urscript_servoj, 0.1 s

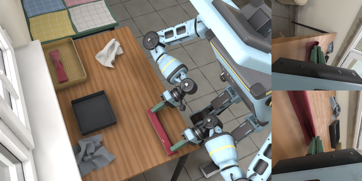R joints 83 34 -101 132 -10 -99 8, 437 -109 32, 84 0 -54, 54 -1 84, 2. L joints 89 32 -107 131 -6 -99 13, 438 106 30, 84 0 -54, 54 0 84, 2. Torso joints 379. Base. Camera 771 449 1148, -22 -52 -83, -92 39 0
servoj([1.4494, 0.5894, -1.7615, 2.3055, -0.1672, -1.7355, 0.1399]) # right
rq_move(249) # right
servoj([1.5527, 0.5630, -1.8629, 2.2947, -0.1101, -1.7366, 0.2266]) # left
rq_move(249) # left
set_torso([0.379])
set_base([0.000, 0.000, 0.0000])

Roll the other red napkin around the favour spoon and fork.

servoj([1.4365, 0.5876, -1.7683, 2.3176, -0.1797, -1.7512, 0.1423]) # right
rq_move(247) # right
servoj([1.5394, 0.5586, -1.8712, 2.3057, -0.1256, -1.7564, 0.2292]) # left
